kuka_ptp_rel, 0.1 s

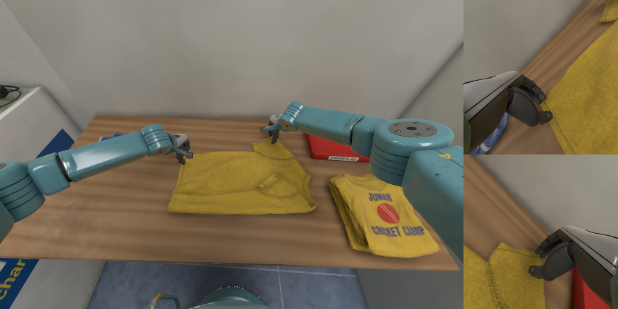R joints 81 16 -104 46 59 -37 53, 684 -168 36, 2 0 -100, 100 0 2, 28, tips 15 25 124, 21 68 126, 4 69 125. L joints 66 35 -82 85 34 -55 60, 583 178 34, 0 0 -100, -100 7 0, 28, tips 15 -25 124, 21 -68 125, 4 -68 126. Torso joints 328. Base. Head 0 50. Camera 138 0 579, 64 0 -77, 0 -100 0

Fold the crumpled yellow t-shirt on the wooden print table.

R: PTP_REL {A1 -0.02, A2 -0.04, A3 0.02, A4 -0.07, A5 0.03, A6 0.01, A7 -0.05}
R: GRIP(28.7)
L: GRIP(28.0)
